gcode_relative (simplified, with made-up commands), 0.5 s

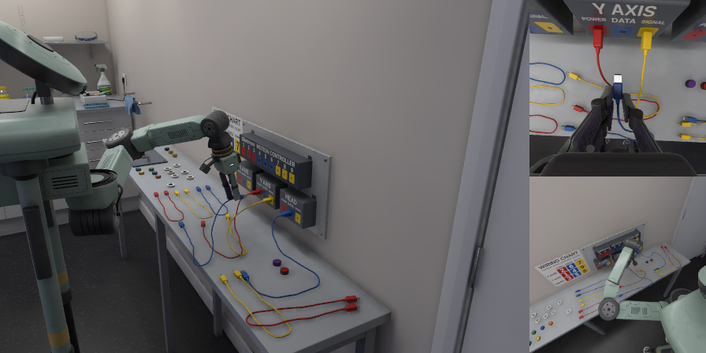R 652 91 153, 25 4 -97, 13 -99 0, 14. Base. Camera 212 -1123 678, 39 86 -34, 91 -41 1

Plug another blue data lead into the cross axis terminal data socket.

G91 G1 X45.1 Y1.2 Z-8.1 A-0.2 B0.0 C-1.8 S0.0
